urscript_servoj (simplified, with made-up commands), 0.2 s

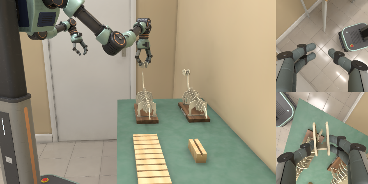R joints 21 38 88 37 -110 30, 499 -456 260, 0 0 -100, 86 -51 0, 24, tips 0 -21 145, 12 20 147, -12 20 146. L joints 45 -3 58 28 -106 -10, 610 96 266, -11 -49 -86, -94 33 -6, 25, tips 0 22 145, 12 -21 146, -12 -21 146. Torso joints 887. Base. Camera -919 -1093 568, 86 41 -30, 43 -90 1
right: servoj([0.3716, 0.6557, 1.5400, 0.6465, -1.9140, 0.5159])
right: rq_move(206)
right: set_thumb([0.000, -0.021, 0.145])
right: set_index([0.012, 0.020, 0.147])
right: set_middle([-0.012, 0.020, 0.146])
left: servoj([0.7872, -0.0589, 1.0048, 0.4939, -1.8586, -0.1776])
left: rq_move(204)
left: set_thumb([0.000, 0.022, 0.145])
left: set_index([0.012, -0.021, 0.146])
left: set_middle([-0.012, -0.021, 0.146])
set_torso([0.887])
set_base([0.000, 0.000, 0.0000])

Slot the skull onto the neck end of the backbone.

right: servoj([0.3697, 0.6606, 1.5374, 0.6533, -1.9088, 0.5150])
right: rq_move(237)
right: set_thumb([0.000, -0.005, 0.140])
right: set_index([0.012, 0.007, 0.142])
right: set_middle([-0.012, 0.009, 0.142])
left: servoj([0.7871, -0.0629, 1.0065, 0.4884, -1.8594, -0.1758])
left: rq_move(203)
set_base([-0.001, 0.009, 0.0306])
